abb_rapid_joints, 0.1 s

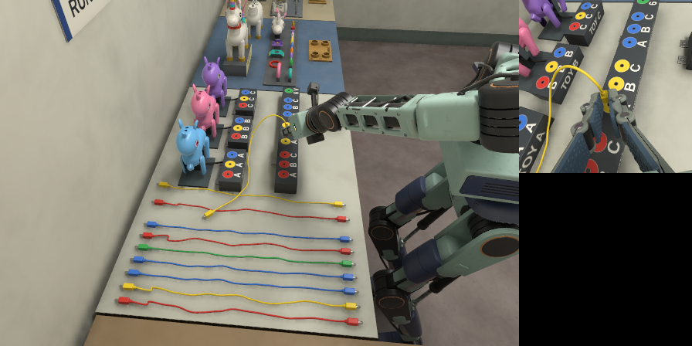R joints -74 71 -66 128 75 15 18, 492 -48 87, 41 -58 -70, -82 -57 -1, 11. Torso joints 380. Base. Camera 419 800 749, 13 -70 -70, -98 -19 1
MoveAbsJ [-74.4,71.5,-66.4,128.1,74.9,15.4,17.7], vmax, fine, tool0;
g_MoveTo 10.7;
Set_torso [380.4];
Set_base [0.0,0.0,0.0];

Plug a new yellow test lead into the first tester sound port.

MoveAbsJ [-75.1,73.4,-65.7,128.1,77.0,14.9,17.6], vmax, fine, tool0;
g_MoveTo 0.1;
Set_torso [381.7];
Set_base [-0.1,0.0,0.0];
